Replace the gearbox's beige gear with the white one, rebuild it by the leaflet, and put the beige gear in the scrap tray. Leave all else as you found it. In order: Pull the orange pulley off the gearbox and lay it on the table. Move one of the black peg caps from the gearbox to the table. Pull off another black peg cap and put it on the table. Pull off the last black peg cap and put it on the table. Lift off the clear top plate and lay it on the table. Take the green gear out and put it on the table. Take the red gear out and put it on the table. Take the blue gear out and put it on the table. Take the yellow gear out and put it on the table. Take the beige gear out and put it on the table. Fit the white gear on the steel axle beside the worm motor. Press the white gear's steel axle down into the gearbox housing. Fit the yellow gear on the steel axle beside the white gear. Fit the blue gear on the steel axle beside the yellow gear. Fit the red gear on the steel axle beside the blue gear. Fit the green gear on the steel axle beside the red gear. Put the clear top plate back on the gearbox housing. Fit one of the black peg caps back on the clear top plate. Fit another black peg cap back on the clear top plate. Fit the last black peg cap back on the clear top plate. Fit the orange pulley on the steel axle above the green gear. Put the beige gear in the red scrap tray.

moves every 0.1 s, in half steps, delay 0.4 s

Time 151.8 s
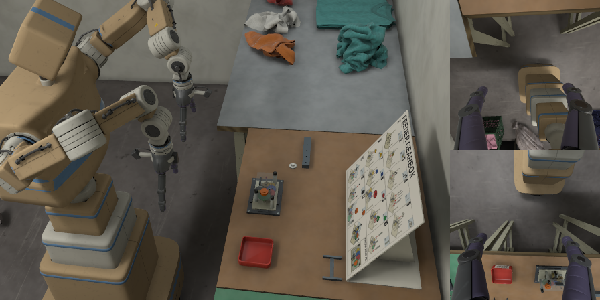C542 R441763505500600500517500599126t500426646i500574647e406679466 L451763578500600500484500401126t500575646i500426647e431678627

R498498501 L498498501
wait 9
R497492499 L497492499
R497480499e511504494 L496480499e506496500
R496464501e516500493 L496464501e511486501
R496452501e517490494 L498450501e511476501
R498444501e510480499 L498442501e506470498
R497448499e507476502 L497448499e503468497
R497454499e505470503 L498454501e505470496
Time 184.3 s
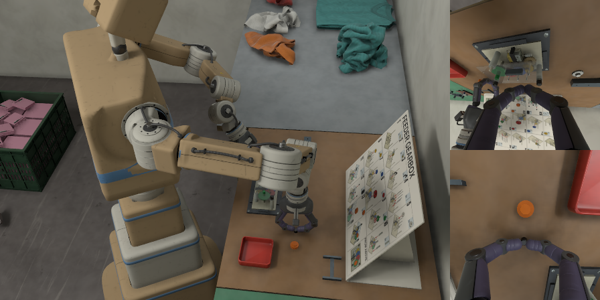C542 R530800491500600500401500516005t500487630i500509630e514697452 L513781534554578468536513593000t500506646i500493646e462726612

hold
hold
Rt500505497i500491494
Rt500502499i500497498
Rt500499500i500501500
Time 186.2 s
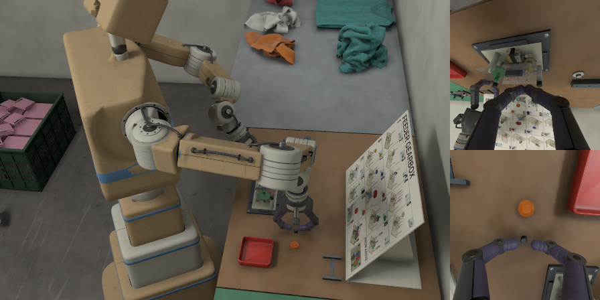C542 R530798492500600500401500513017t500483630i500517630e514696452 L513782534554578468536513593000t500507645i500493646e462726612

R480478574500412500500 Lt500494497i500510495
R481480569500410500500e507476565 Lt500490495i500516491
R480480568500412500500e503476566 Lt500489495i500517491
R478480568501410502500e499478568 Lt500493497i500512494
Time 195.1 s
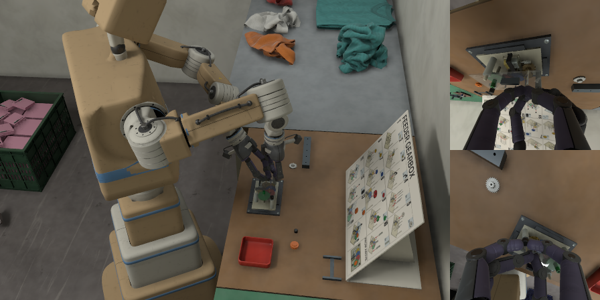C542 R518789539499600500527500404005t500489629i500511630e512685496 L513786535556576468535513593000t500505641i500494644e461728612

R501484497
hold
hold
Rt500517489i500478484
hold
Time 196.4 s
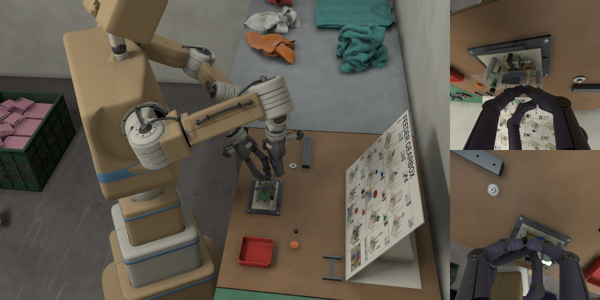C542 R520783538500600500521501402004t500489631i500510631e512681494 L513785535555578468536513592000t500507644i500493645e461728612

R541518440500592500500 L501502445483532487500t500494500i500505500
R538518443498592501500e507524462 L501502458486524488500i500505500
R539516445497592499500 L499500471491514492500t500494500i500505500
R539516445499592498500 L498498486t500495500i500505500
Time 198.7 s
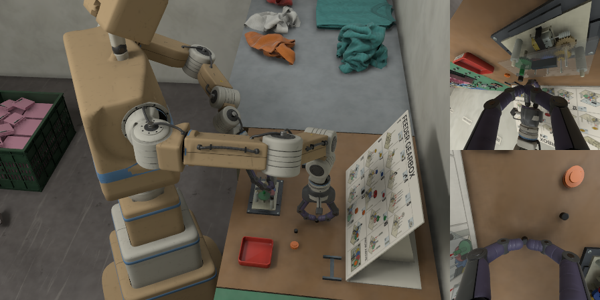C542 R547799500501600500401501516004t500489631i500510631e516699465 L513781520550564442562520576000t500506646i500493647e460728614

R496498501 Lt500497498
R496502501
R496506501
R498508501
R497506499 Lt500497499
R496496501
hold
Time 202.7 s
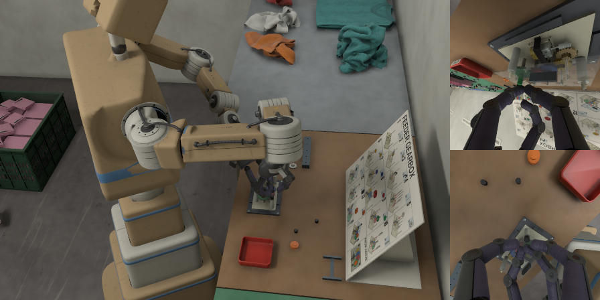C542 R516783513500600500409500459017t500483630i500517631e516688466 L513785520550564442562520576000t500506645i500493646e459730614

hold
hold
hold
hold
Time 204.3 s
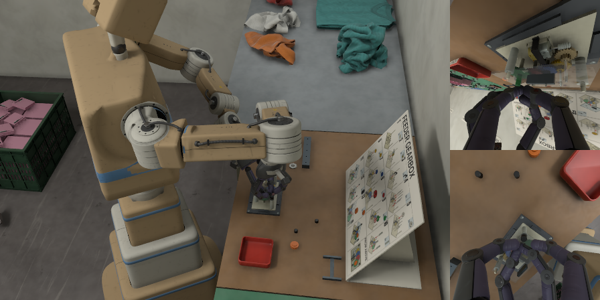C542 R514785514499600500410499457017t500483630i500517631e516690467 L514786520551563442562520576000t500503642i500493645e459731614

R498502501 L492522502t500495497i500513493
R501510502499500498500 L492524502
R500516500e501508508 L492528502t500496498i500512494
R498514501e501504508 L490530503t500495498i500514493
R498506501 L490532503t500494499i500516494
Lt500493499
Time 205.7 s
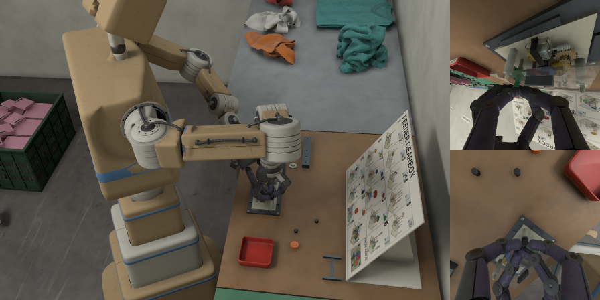C542 R514788514500600499410500457008t500487630i500512631e517692469 L514786520552562441562520576000t500501642i500491645e458732614

Rt500513491i500479485
Rt500512493 Li500523490
Rt500514492i500478485
Rt500512493i500480487
Rt500513492i500478485
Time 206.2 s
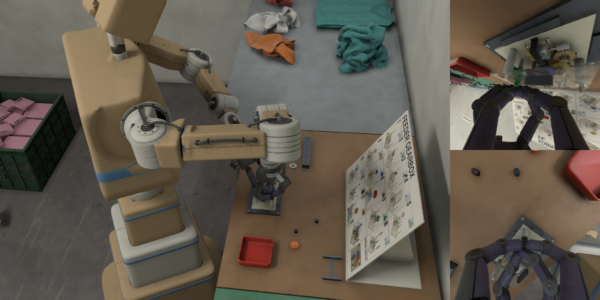C542 R514789514500600499410500457005t500488628i500510630e517692468 L514786520552562441562520576000t500500642i500491646e458732614

hold
R499498498
R499494498
R499490498t500512493i500480487
R499486498t500510494i500483488
Rt500512492i500481486
Rt500513490i500479483
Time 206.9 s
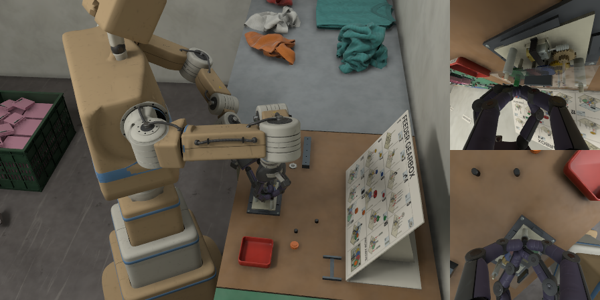C542 R514788514500600499410500457005t500488629i500510630e517692468 L514786520552562441562521576000t500500643i500490646e458732614

Rt500514489
Rt500510493i500484488
Rt500506496i500489493 Lt500492497
Ri500490494
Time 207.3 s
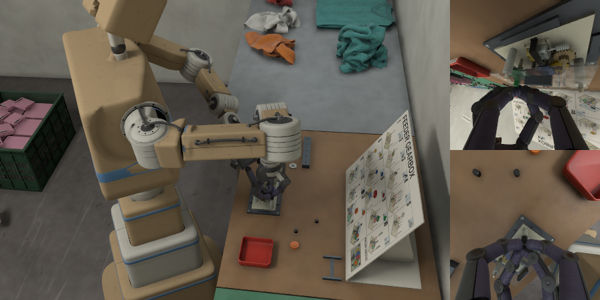C542 R514787514500600499410500457004t500489630i500509631e517691468 L514786520552562441562521576000t500500643i500490646e458732614

R501494496t500505496i500491494 L490530495i500523490
R501478496500504500500t500504497i500492495 L490514495t500497499i500517493
R504466488500508500500t500505496i500492494 L489492497t500505502i500507498
R509472476500514500500t500504497i500494496 L490462503t500509503i500501500
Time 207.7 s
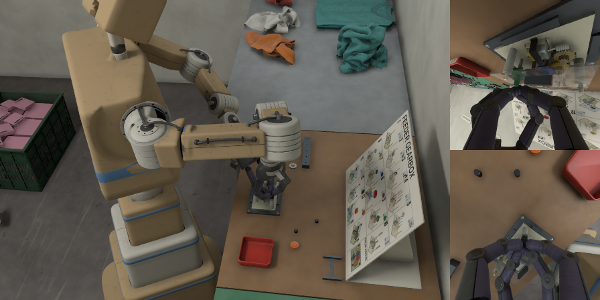C542 R514787514500600499410500457004t500488630i500509631e516691468 L514786520552562441562521576000t500500643i500490646e458732614

R516490459500520500500i500495497 L493438517504498501500t500508502i500499500
R527514434500538500500t500503498 L490440541504496501500i500499500
R538534412500554500500 L488460565504496501500t500507500i500494500
R541540407500558500500i500496497 L484480592507494502500t500516500i500484500e489478571
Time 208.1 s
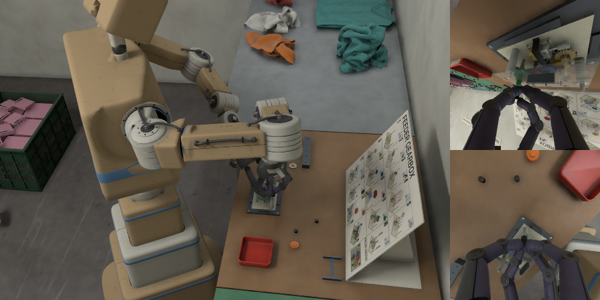C542 R515783512500600500408500460004t500488630i500509630e516688467 L513785520550564442562520576000t500504645i500491647e459731614

R538540412500554500500 L481490609511492501500e482478581
R529542434499542498500i500495497 L478496619513490500500e475478584
R517544456499528498500 L478496621513488502500
R508536480499514498500 L478496621513488502500
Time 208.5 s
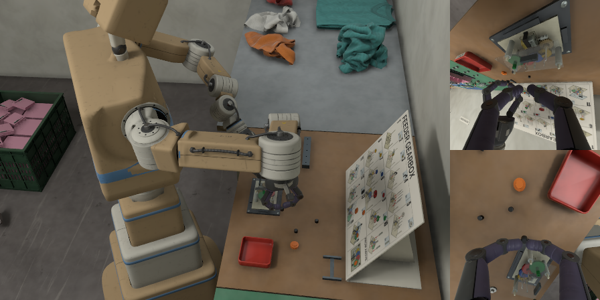C542 R522787498500600500401500488004t500488630i500509630e514690455 L512775529551566445560518578009t500514646i500488647e460727621

R502528493499506498500i500496498 L478498621513488502500
R497516499 L478498619513488502500
L480496618513488502500
R498498501500500500500 L480496612511490503500
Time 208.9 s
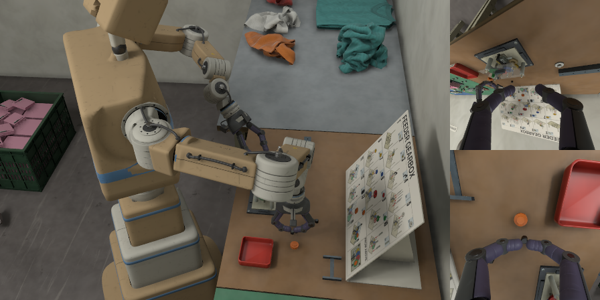C542 R528796486500600500401500515004t500488630i500509630e511696444 L508774554555571455554511583034t500526646i500475647e455722638

L482496605509492501500e446472560
L484498585507494502500
L486498568506496500500
L490498547
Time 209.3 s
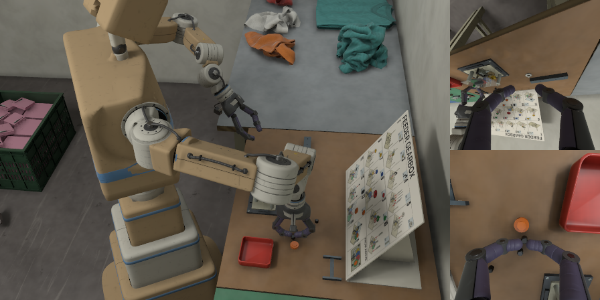C542 R528799485500600500401500516004t500488630i500509630e511698444 L504774578557574466547504588035t500526646i500475647e446718652

L493498530502498499500
L496498514
hold
hold
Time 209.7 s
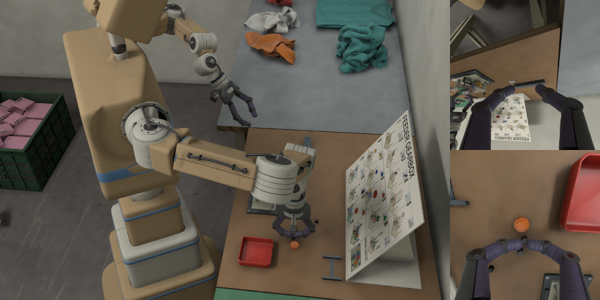C542 R528799485500600500401500516004t500488630i500509630e511698444 L502774595558576472544500590035t500526646i500475647e436713663

hold
hold
hold
L497498499
hold
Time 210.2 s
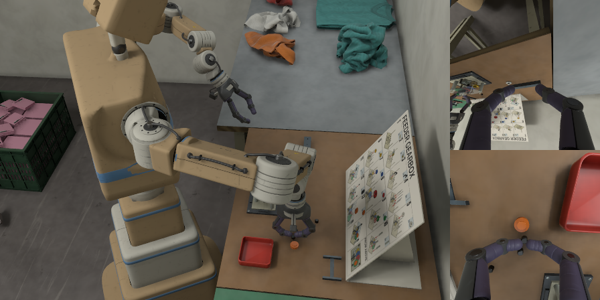C542 R528799485500600500401500516004t500488630i500509630e511698444 L501774597558576472543500590035t500526646i500475647e433713665

hold
L497498499
R497500499
R497504499
R497506499
R498506501
R498506501
R498496501i500495498
Rt500504498
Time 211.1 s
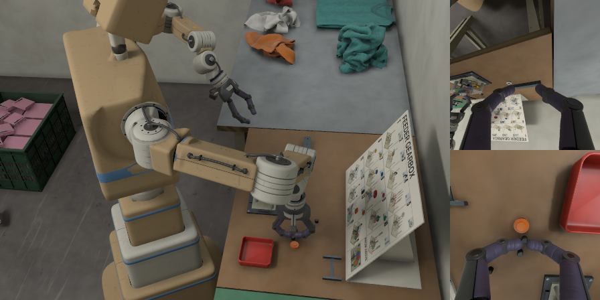C542 R528799485500600500401500516004t500488630i500509630e511698444 L501774597558576472543500590035t500526646i500475647e433713665

Rt500505498i500494498
hold
hold
hold
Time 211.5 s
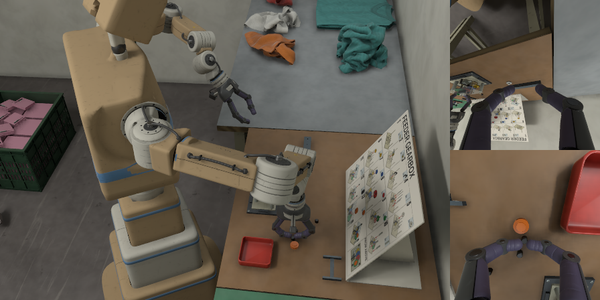C542 R528800485500600500401500516005t500488629i500509630e511699445 L501774597558576472543500590035t500526646i500475647e433713665

Rt500504497i500495497
Rt500501499i500498499
Rt500499500i500501500
Rt500497500i500503500
Rt500495500i500506500
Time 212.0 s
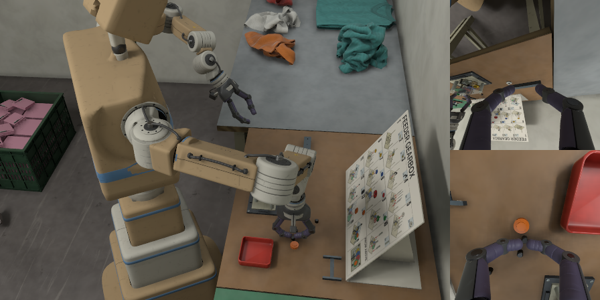C542 R528800485500600500401500516004t500489630i500510631e511699445 L501774597558576472543500590035t500526646i500475647e433713665

Ri500506500
hold
hold
hold
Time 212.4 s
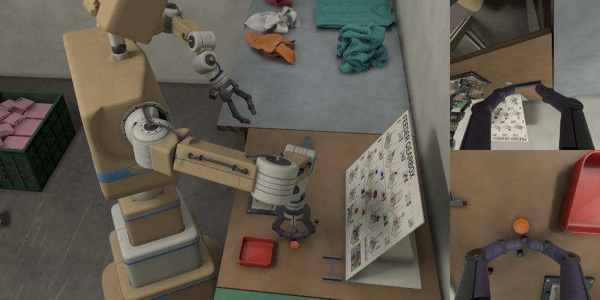C542 R528800485500600500401500516008t500486630i500511631e511699445 L501774597558576472543500590035t500526646i500475647e433713665

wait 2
R497478503
R494460508t500501500i500499499
R485452526t500503499i500495498
R475458546t500501500i500499500
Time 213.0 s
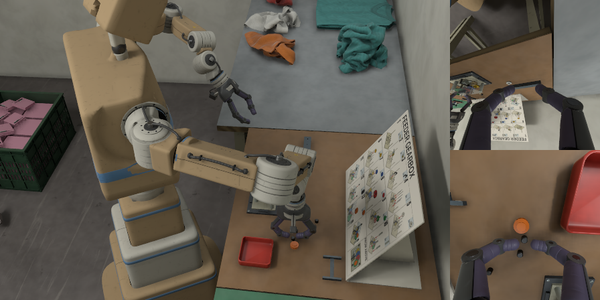C542 R528800485500600500401500516016t500483630i500516631e511699445 L501774597558576472543500590035t500526646i500475647e433713665

R461464574t500503499i500496498
R450466598t500499501i500501501
R442466612t500499501
R441466614e519484610
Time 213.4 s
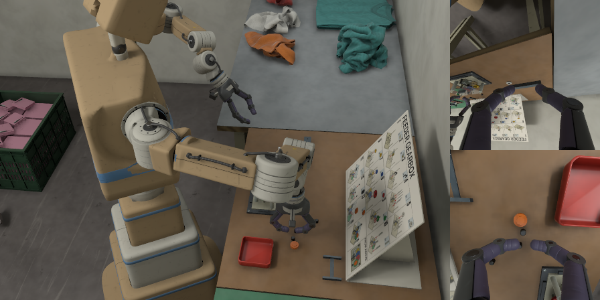C542 R527795486500600500401500516015t500484630i500516630e511696445 L501774597558576472543500590035t500526646i500475647e433713665

R444468607e509466613
R451472594e502466602
R461482574
R471498552
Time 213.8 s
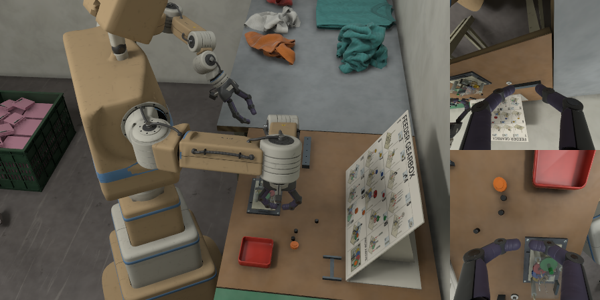C542 R518787505500600500401500516012t500485630i500514630e515694458 L501774597558576472543500590035t500526646i500475647e433713665

R483510531
R492516513502500499500
R496514501
hold
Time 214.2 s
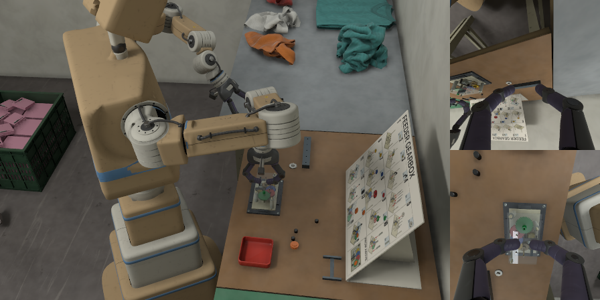C542 R508782525500600499401500516013t500484630i500514630e516689479 L501774597558576472543500590035t500526646i500475647e433713665

hold
hold
hold
hold
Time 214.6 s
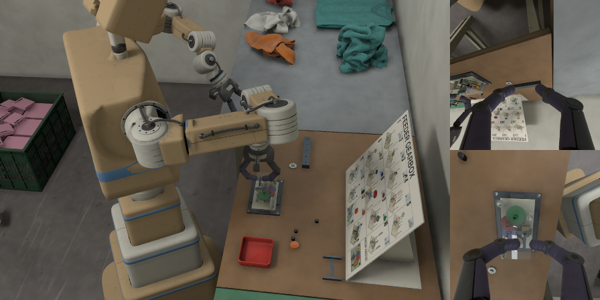C542 R506785530500600500401500516013t500484630i500514630e516691484 L501774597558576472543500590035t500526646i500475647e433713665

hold
hold
R499496496
hold
R499498498
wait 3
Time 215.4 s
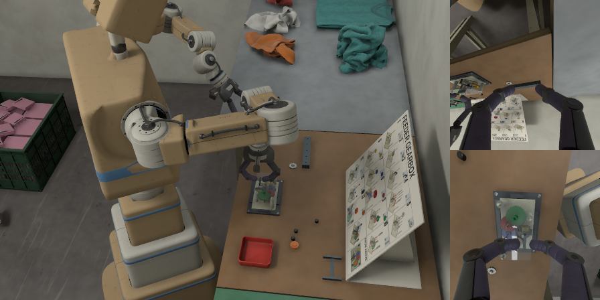C542 R506785529500600500401500516013t500484630i500514630e516691483 L501774597558576472543500590035t500526646i500475647e433713665

hold
hold
R499506498
R499514498
R497516499
R497512497
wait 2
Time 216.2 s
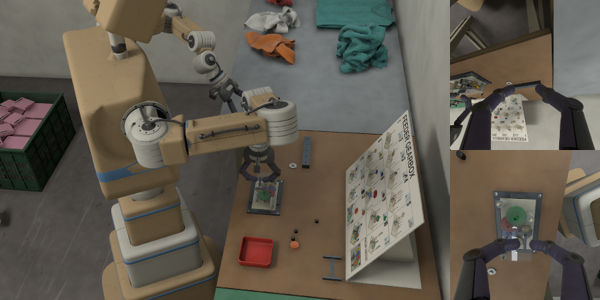C542 R507786529500600500401500516013t500484630i500514630e516692483 L501774597558576472543500590035t500526646i500475647e433713665

hold
Rt500505500i500495500
hold
Rt500505500i500495500
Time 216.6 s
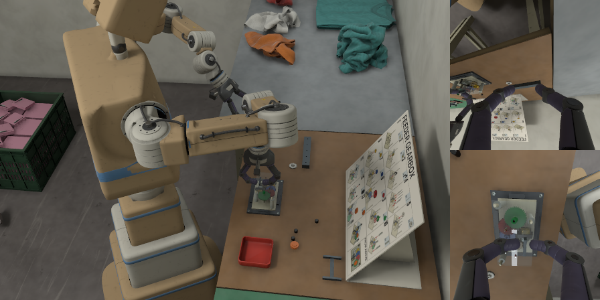C542 R506789529500600500401500516013t500484630i500514630e516694484 L501774597558576472543500590035t500526646i500475647e433713665

Rt500504500i500495500
Ri500495500
Rt500501498i500495497
Rt500507494i500487490
Rt500512490i500480484
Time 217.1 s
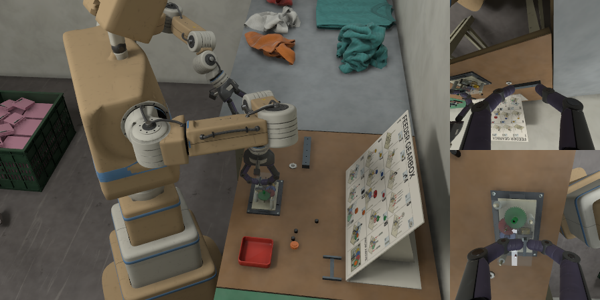C542 R506789529500600500401500516003t500490630i500510631e516694484 L501774597558576472543500590035t500526646i500475647e433713665

Rt500513490i500480484
Rt500514491i500478485
hold
hold
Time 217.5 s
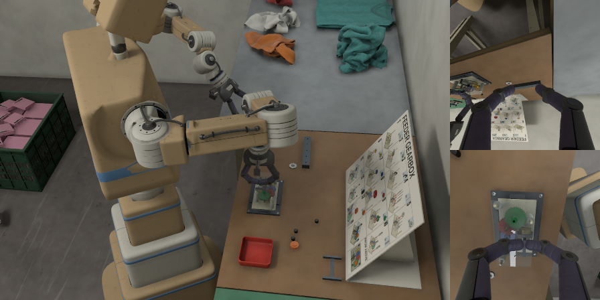C542 R506789529500600500401500516000t500491629i500507630e516694484 L501774597558576472543500590035t500526646i500475647e433713665

Rt500514490i500478484
R499490498
R499478498
R497464499
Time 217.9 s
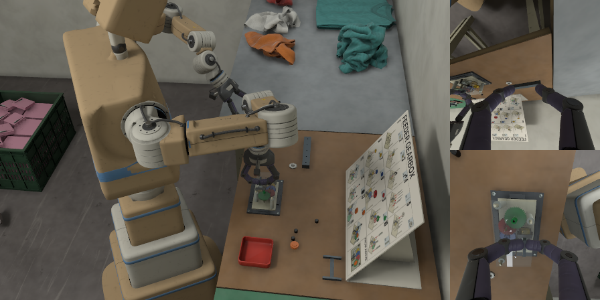C542 R506789529500600500401500516000t500491629i500507630e516694484 L501774597558576472543500590035t500526646i500475647e433713665

R497458499e499466498
R510464497e499464496
R529482493
R557502488
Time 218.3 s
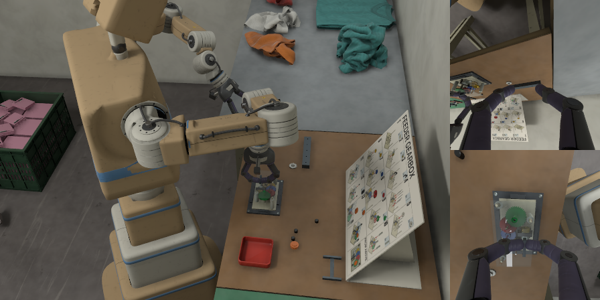C542 R507786529500600500401500516000t500491629i500507630e516692483 L501774597558576472543500590035t500526646i500475647e433713665

R580520482
R594532480
R596534479
R582536481
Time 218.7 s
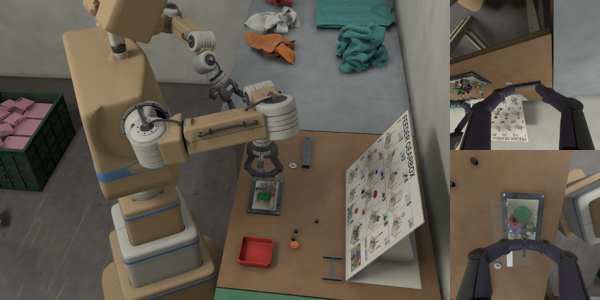C542 R510781529500600500401500516000t500491629i500507630e516686482 L501774597558576472543500590035t500526646i500475647e433713665

R563540486
R541544491
R520544496
R506538498
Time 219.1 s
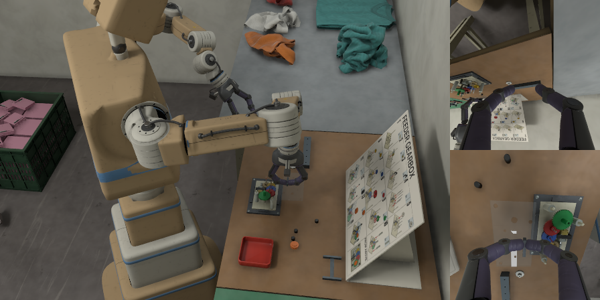C542 R529787525499600500401499516000t500491629i500507630e516690480 L501774597558576472543500590035t500526646i500475647e433713665

R499528498
R497518499t500507495i500488492
Rt500499500i500499500
Rt500498500i500502500
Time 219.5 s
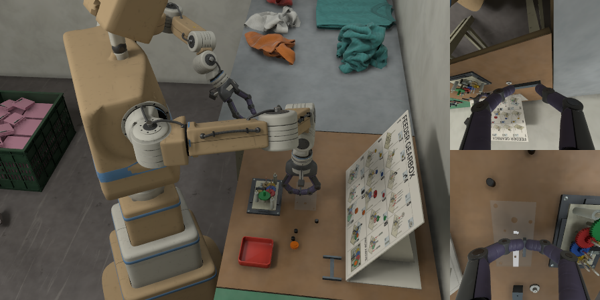C542 R537796523499600500401499516000t500491629i500507630e516696483 L501774597558576472543500590035t500526646i500475647e433713665

Rt500496500i500504500
Rt500495500i500507500
Rt500495500
Rt500498500
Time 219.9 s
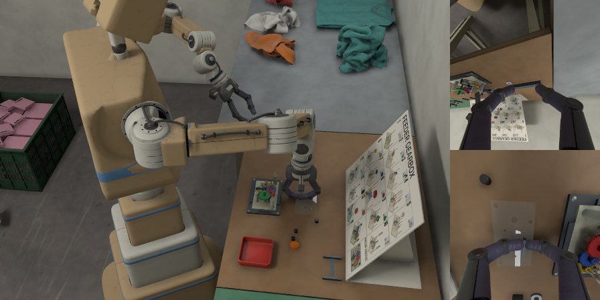C542 R537800523500600500401500516001t500490630i500508631e516700483 L501774597558576472543500590035t500526646i500475647e433713665

Ri500501500
Rt500501500
hold
hold
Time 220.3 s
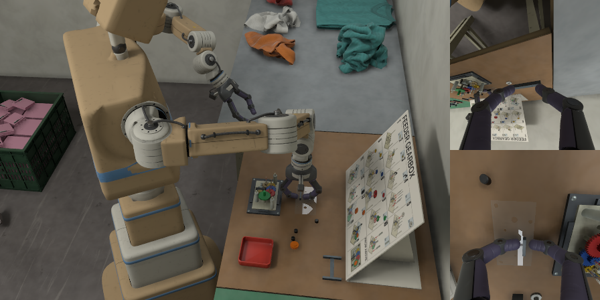C542 R537800523500600500401500516013t500484630i500514631e516699483 L501774597558576472543500590035t500526646i500475647e433713665

R497476499500506500500
R493456498500512500500t500499500i500501500
R482444495500524500500
R466444492500540500500e503466476
R442452491500560500500
R423462489501574502500
R412468487501582502500e504496473
